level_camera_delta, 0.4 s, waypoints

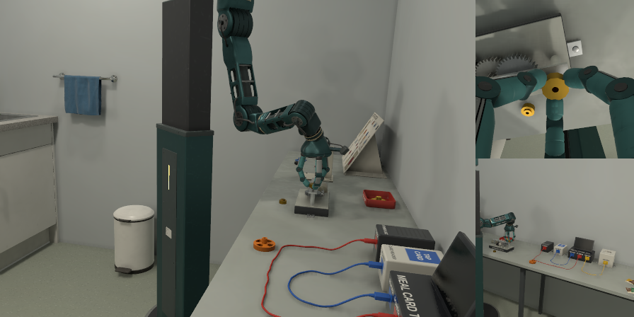R 263 349 1314, 1 100 0, -83 1 -56, 21, tips 0 -18 152, 16 9 153, -17 10 152. Base. Camera 453, 1 21 98, 100 -4 0

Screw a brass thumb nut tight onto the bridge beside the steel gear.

R500504499499500499485t500508497i488493494m510494495 B500500500
